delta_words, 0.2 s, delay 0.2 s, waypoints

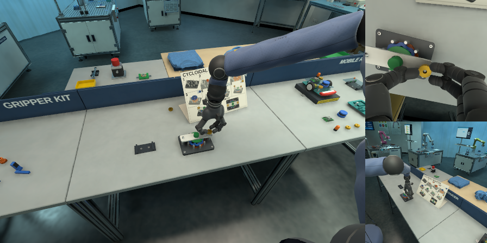R 139 674 615, -1 100 0, 92 1 40, 19, tips 0 -25 159, 15 16 160, -15 16 160. Base. Head -13 44. Camera 753, 0 70 71, 100 0 0

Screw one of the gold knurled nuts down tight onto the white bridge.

R left 1 near 2 cw 45 close 15t500509496i500497497m500494496 B500500500
